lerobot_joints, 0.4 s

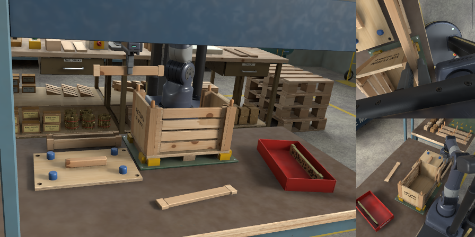R joints 59 6 96 0 78 -149, 228 -281 288, 0 1 -100, -100 0 0, 11. Torso joints 481. Base. Camera 1649 -642 635, -87 36 -34, 35 93 10
{"j1.pos": 59.4, "j2.pos": 6.1, "j3.pos": 96.5, "j4.pos": 0.3, "j5.pos": 78.0, "j6.pos": -149.5, "grip.pos": 10, "t1.pos": 481.4, "forward.pos": 0.0, "left.pos": 0.0, "turn_left.pos": 0.0}

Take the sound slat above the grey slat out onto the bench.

{"j1.pos": 67.9, "j2.pos": 19.2, "j3.pos": 84.7, "j4.pos": -0.1, "j5.pos": 76.5, "j6.pos": -157.9, "grip.pos": 0, "t1.pos": 481.4, "forward.pos": 0.0, "left.pos": -0.1, "turn_left.pos": 0.0}
